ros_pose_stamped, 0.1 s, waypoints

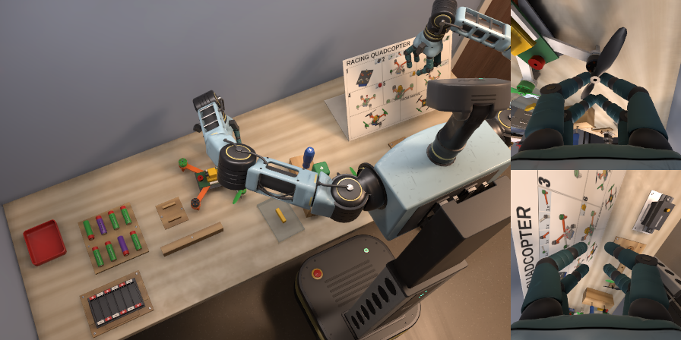R 424 -276 269, 0 0 -100, -96 -27 0, 22, tips 19 -19 131, 19 19 131, -19 19 131, -19 -18 131. L 509 332 81, -18 -29 -94, 86 -50 -1, 7, tips 18 11 130, 19 -13 131, -19 -6 130, -19 5 130. Base. Camera -275 679 1477, 42 -23 -88, -44 -90 3
right_pose: {position: {x: 0.4242, y: -0.2764, z: 0.2693}, orientation: {x: -0.797, y: 0.604, z: 0.000, w: 0.001}}
right_gripper: {position: 0.0223}
right_thumb: {thumb_x: 0.0188, thumb_y: -0.0190, thumb_z: 0.1307}
right_index: {index_x: 0.0186, index_y: 0.0195, index_z: 0.1311}
right_middle: {middle_x: -0.0186, middle_y: 0.0191, middle_z: 0.1309}
right_ring: {ring_x: -0.0186, ring_y: -0.0185, ring_z: 0.1306}
left_pose: {position: {x: 0.5085, y: 0.3319, z: 0.0813}, orientation: {x: 0.853, y: 0.492, z: -0.152, w: 0.081}}
left_gripper: {position: 0.0075}
left_thumb: {thumb_x: 0.0182, thumb_y: 0.0109, thumb_z: 0.1305}
left_index: {index_x: 0.0186, index_y: -0.0128, index_z: 0.1311}
left_middle: {middle_x: -0.0186, middle_y: -0.0056, middle_z: 0.1300}
left_ring: {ring_x: -0.0186, ring_y: 0.0053, ring_z: 0.1300}
base: {forward: 0.0000, left: 0.0000, turn_left: 0.000}

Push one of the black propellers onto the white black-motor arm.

right_pose: {position: {x: 0.4241, y: -0.2770, z: 0.2692}, orientation: {x: -0.797, y: 0.604, z: 0.000, w: 0.001}}
right_gripper: {position: 0.0224}
right_index: {index_x: 0.0186, index_y: 0.0201, index_z: 0.1307}
right_middle: {middle_x: -0.0186, middle_y: 0.0183, middle_z: 0.1313}
right_ring: {ring_x: -0.0186, ring_y: -0.0182, ring_z: 0.1305}
left_pose: {position: {x: 0.5084, y: 0.3320, z: 0.0813}, orientation: {x: 0.854, y: 0.491, z: -0.149, w: 0.081}}
left_gripper: {position: 0.0000}
left_thumb: {thumb_x: 0.0182, thumb_y: 0.0013, thumb_z: 0.1263}
left_index: {index_x: 0.0186, index_y: 0.0045, index_z: 0.1233}
left_middle: {middle_x: -0.0186, middle_y: 0.0068, middle_z: 0.1232}
left_ring: {ring_x: -0.0186, ring_y: -0.0082, ring_z: 0.1226}
base: {forward: 0.0000, left: -0.0005, turn_left: 0.000}
